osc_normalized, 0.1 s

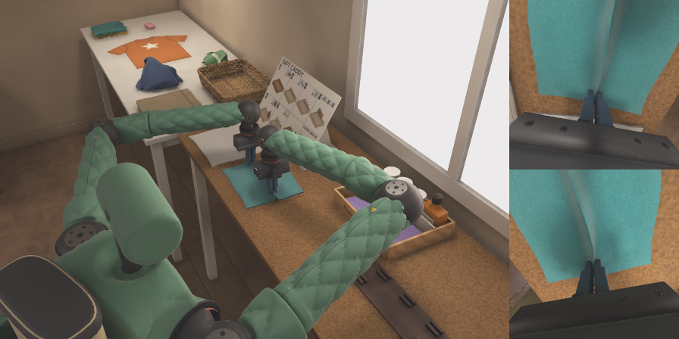R 717 159 29, 0 -1 -100, 89 -45 0, 4. L 802 328 28, 0 0 -100, -89 45 0, 4. Base. Camera -282 -662 1057, 60 54 -59, 65 -76 -4

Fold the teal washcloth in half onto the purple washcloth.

[-0.002, 0.000, 0.066, 0.000, 0.000, 0.000, 1.00, -0.003, -0.002, 0.065, 0.000, 0.000, 0.000, 1.00, 0.000, 0.000, 0.000]
